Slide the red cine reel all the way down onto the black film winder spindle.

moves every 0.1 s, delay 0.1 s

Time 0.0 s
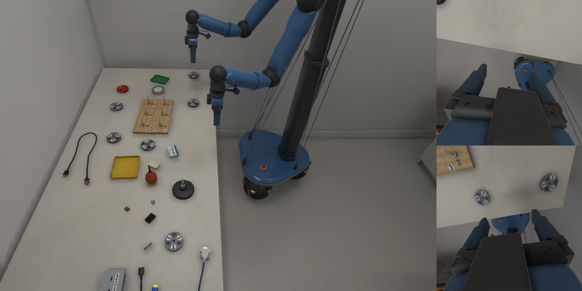C546 R471705629500600500496500600094e544669653 L506714504500600500497500600094e570680543

hold
B501500501
B504500504
L500500500 B507500508
B511499512
B514499515
R499500500 B518499519
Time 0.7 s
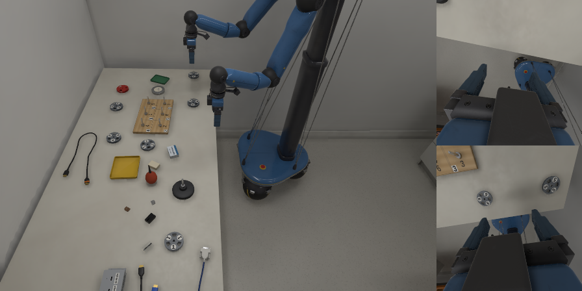C546 R468705626500600500494500600094e540669651 L506714501500600500494500600094e569680542

B520499522
B523499525
B526499528
B529499531
B530499533
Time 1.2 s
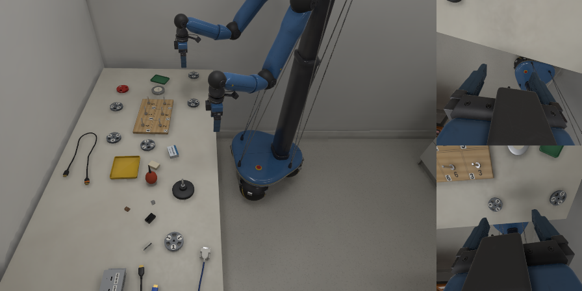C546 R456705613500600500485500599094e526669644 L505714492500600500486500599094e564680538

B531499535
B533498536
B534498537
B535499538
B535499538
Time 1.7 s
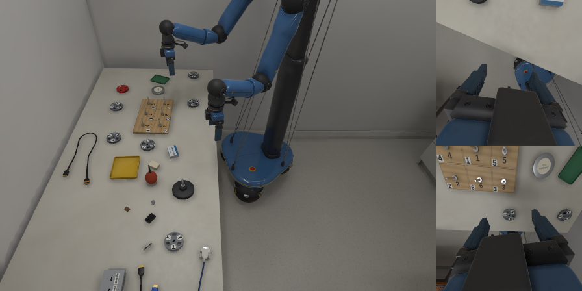C546 R440705590500600500472500596094e505669631 L504714477500600500472500596094e558680531

B535499538
B534499538
B533499537
B532498534
B531498533
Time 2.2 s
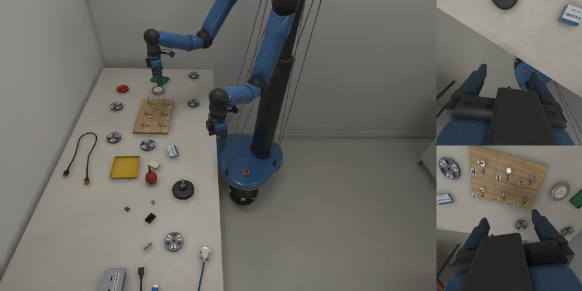C546 R427705564500600500459500591094e485669613 L507714461500600500459500591094e552680522

B528499531
B526499529
B524499525
B521499523
B517499519
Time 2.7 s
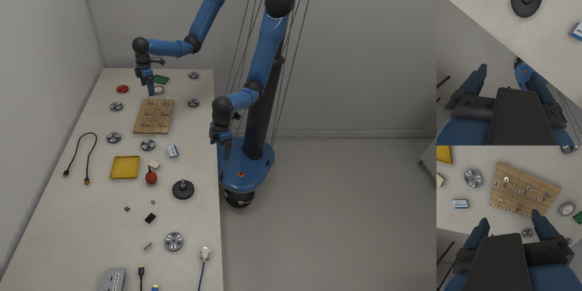C546 R419705542500600500448500586094e471669598 L510714449500600500449500586094e547680515

B514499516
B511499512
B508500508
B504500504
hold
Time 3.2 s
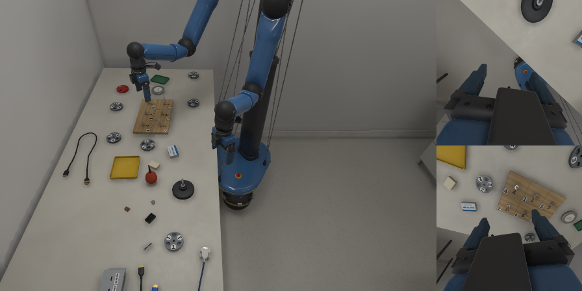C546 R416705531500600500444500583094e465669590 L512714443500600500444500583094e546680511

hold
hold
hold
hold
hold
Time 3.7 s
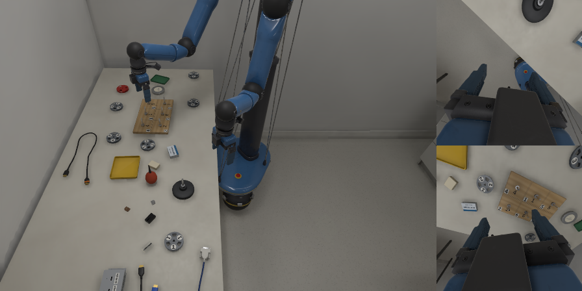C546 R416705531500600500444500583094e465669589 L513714443500600500444500583094e546680511

hold
hold
hold
R496501508
R490503518
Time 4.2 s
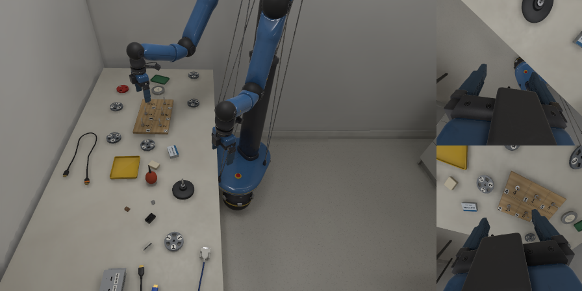C546 R416705531500600500444500583094e465669589 L513714443500600500444500583094e546680511

R483505528
R478507535
R476508539
R475508541
R474508543
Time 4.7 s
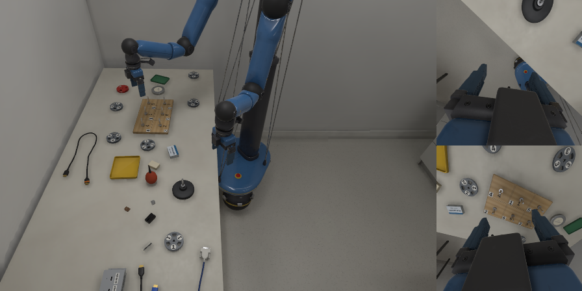C546 R405709548500600500444500583094e463672598 L512714443500600500444500583094e546680511

R474508543
R475508542
R475508542
R474508542
R474508542
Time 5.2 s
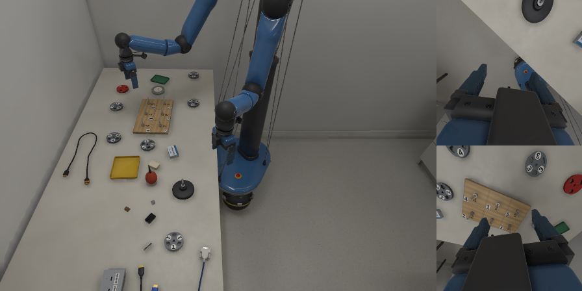C546 R391713571500600500444500583094e459674608 L513714443500600500444500583094e546680511

R474508542
R474508542
R475508542
R475507542
R474507542
